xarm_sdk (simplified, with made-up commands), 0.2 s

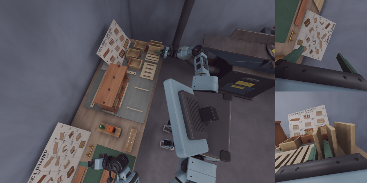R 446 -708 72, 100 0 1, 0 -100 0, 17. L 598 382 342, 84 28 -46, 43 15 89, 110. Base. Camera 338 213 1182, 13 -36 -92, -96 -28 -3
right.set_servo_cartesian([445.9, -707.8, 72.3, -16.7, -89.6, -163.3])
right.set_gripper_position(135)
left.set_servo_cartesian([597.6, 382.3, 342.2, 117.4, 0.3, 108.7])
left.set_gripper_position(849)
base.move(0.0, 0.0, 0.0)

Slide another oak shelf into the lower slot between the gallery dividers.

right.set_servo_cartesian([445.2, -708.0, 72.3, -173.5, -89.9, -6.4])
right.set_gripper_position(3)
base.move(0.0, -0.1, 0.0)
